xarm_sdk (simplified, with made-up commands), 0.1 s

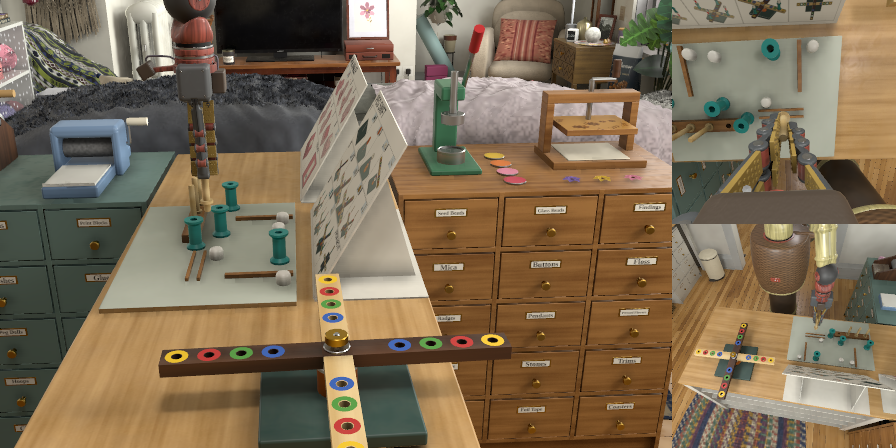R 475 276 201, 0 1 -100, 2 -100 -1, 9. Base. Camera 658 -956 574, 3 93 -37, 100 -4 -1
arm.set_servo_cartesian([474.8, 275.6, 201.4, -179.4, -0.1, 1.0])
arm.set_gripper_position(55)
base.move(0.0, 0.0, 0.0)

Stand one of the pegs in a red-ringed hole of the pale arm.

arm.set_servo_cartesian([495.2, 220.5, 200.7, -179.9, -0.2, 1.1])
arm.set_gripper_position(0)
base.move(-0.1, 0.0, 0.0)
